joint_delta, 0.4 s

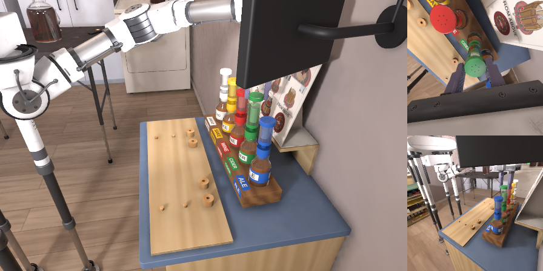R joints -40 110 86 69 72 101 68, 838 31 280, 0 0 -100, 99 -17 0, 40. Torso joints 618. Base. Camera 674 -652 606, 3 83 -56, 100 -3 1

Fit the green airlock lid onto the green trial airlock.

R486485506529508481490494 B500500500
